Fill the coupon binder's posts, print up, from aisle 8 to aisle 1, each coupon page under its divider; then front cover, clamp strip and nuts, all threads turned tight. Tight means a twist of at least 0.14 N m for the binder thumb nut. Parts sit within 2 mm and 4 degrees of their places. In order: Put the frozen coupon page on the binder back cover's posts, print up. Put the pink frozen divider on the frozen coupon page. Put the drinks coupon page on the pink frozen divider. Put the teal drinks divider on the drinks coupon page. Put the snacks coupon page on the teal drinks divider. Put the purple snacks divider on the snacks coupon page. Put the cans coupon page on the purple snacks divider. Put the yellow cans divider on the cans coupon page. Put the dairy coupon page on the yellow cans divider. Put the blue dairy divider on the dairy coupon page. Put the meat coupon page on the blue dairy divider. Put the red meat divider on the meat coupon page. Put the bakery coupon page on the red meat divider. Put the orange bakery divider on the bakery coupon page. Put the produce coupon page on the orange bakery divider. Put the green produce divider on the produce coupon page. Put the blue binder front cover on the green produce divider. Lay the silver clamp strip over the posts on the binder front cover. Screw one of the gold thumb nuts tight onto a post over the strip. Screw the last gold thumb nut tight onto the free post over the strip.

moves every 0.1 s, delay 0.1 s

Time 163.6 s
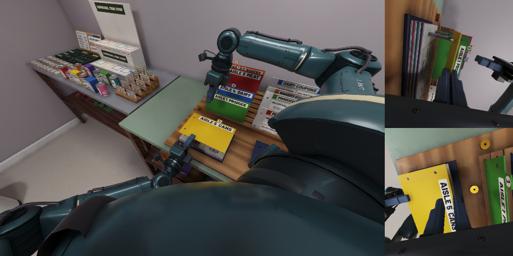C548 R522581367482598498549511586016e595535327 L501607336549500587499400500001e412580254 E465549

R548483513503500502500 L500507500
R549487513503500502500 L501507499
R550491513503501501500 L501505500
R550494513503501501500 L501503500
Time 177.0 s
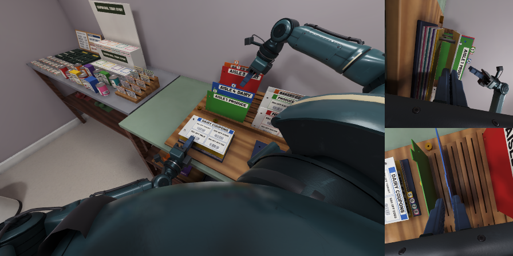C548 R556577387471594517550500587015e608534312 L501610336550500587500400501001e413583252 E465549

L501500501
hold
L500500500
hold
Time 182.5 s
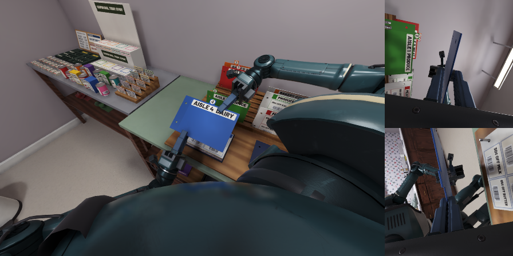C548 R522574338430547447525587543001e609535310 L495587326543450575474414457017e412586249 E465549

L500500500500500500482
hold
hold
hold
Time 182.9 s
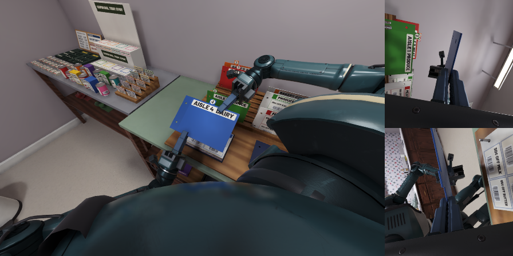C548 R522575338430547447525587543001e609535310 L495587326543450575474414457002e412586249 E465549

hold
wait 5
R500500500500500500514
hold
hold
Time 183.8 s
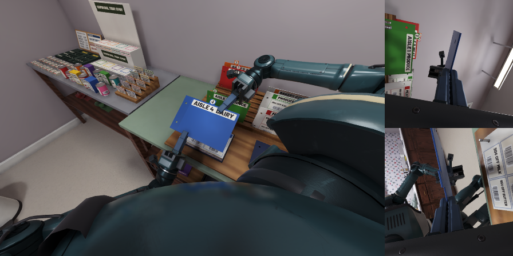C548 R522575338430547447525586544008e609535310 L495587326543450575474413457001e412586249 E465549

hold
R501499501
R502497503
R507492511
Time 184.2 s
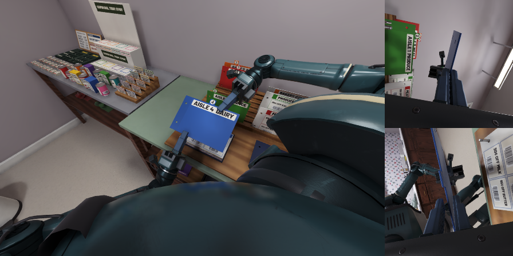C548 R523574338430547447525586543015e609535310 L495587326543450575474413457001e412586249 E465549

R513484522
R512482529501499499500
R505487531503498497500
R493498527506497493500 L501503502498500501500
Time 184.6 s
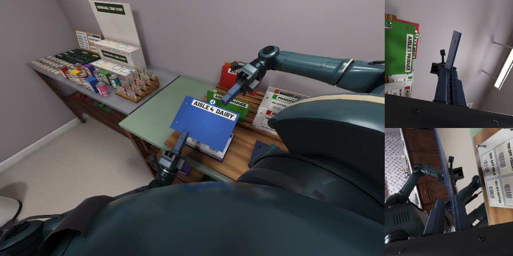C548 R527568347430548447526586545015e606535315 L495587326543450575474413457001e412586249 E465549

R479510522510496490500 L504509505495500503500
R469517518512495488500 L507516509491500505500e502499503
R466520516513495487500 L510523513487500507500e503498504
R469521513514496487500 L512526514485500509500e504499503
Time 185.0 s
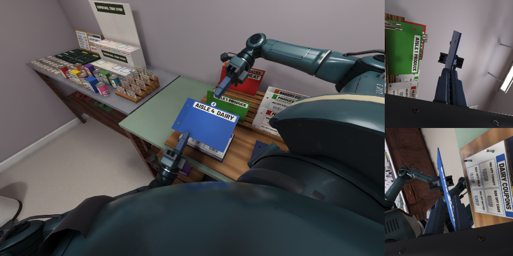C548 R517572357442565451534574558015e596536327 L497592329545460579479408465001e413586250 E465549

R473521509514497488500 L513526512484500509500e505501502
R477521505514497488500e482495515 L515522507484500509500e504502502
R481520502514498487500 L517515501484499508500e504502502
R483519500514499487500 L516509497486499507500e503500503
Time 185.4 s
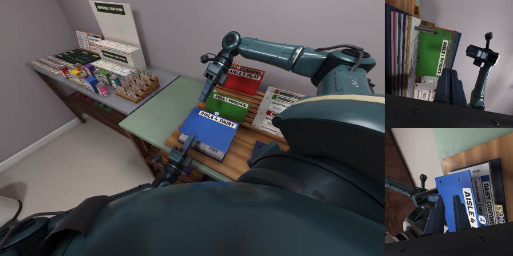C548 R506582360459583463543553573015e588534333 L503602333549485586492401488001e414586250 E465549

R484520499514499488500 L513505496490500505500e502498504
R484520499514498488500 L508503498494500503500e501497504
R484518500514498488500
R486515500512499489500
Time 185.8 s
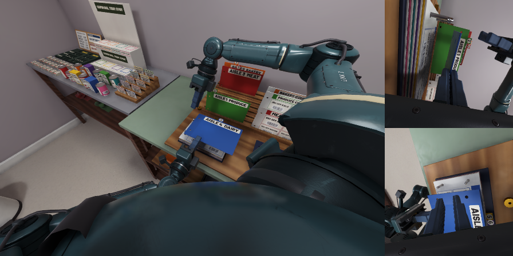C548 R499590360475595481548529583015e580533338 L508604332549500587499400501001e415585252 E465549

R490511500509500492500
R494507500506500495500
hold
hold
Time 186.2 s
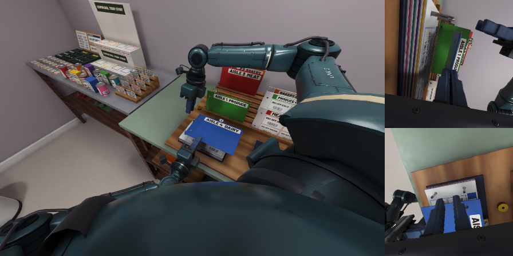C548 R495594360486599493550514586015e575533340 L508604332549500587499400501001e415585252 E465549

hold
R508497499 L496501501
R518494498501500501500 L492501503
R532490497502500502500 L488501507
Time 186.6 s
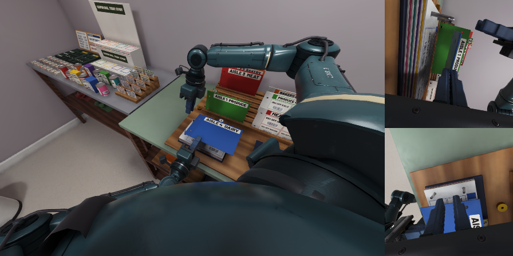C548 R498593360486599493550514585015e579533339 L507605332549500587499400501001e414585251 E465549

R542487496503500502500 L486501508
R547485496504500502500 L487503507
R547485496504500503500 L491505505
R548485496503500503500 L496506502
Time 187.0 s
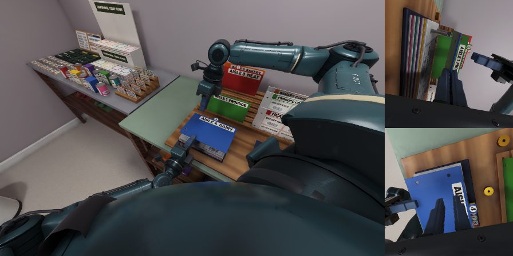C548 R515587358482598498550511586015e596534326 L501606335549500587499400501001e412584251 E465549

R549484496503500502500 L499507500
R549484495504500502500 L500506499500501500500
R548485496504500502500 L500506499
R549487496503500502500e523510458 L500505500
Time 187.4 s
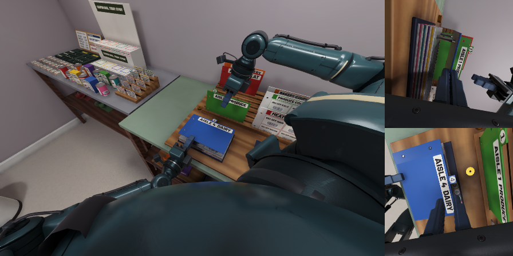C548 R539580356478597504549507587015e610536308 L501609335550500587499400500001e412585250 E465549

R549490496503500502500e519512459 L501504501
R549496495504500502500e517513456 L500502501500499500500
R550502495504501502500e512512458
R550506495504501502500 L499500500
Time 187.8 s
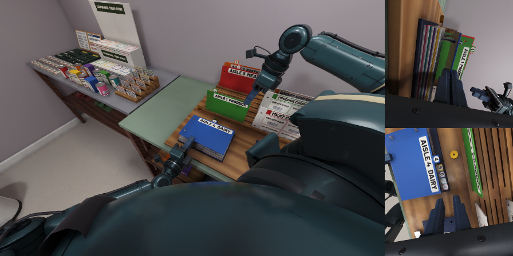C548 R557577355475596509549504587015e618541290 L501610335549500587499400501001e413586250 E465549

R550508495504500502500 L499500499
R549508495504500501500 L500501499500501500500
R547507496503500501500e502508471
R536506497502500501500e501508478
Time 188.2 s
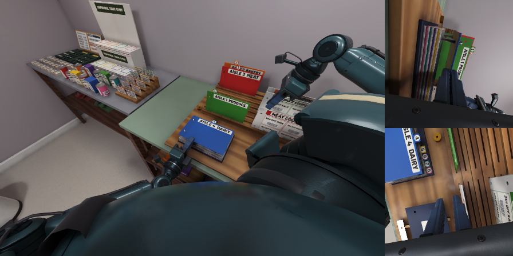C548 R579580352473595514550501587015e620546274 L501610335550500587499400501001e413586250 E465549

R524504498502500501500e500505486 L501500501
R512502498e500502492 L500500501
Re500501497
R500500500 L499501499500499500500
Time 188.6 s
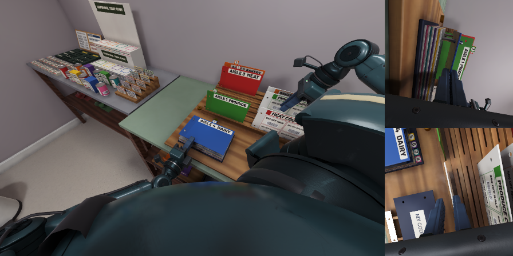C548 R588581351471594517550500587015e620547270 L501610335550500587499400501001e413586250 E465549

hold
hold
L500500500
R500501500
R500505501
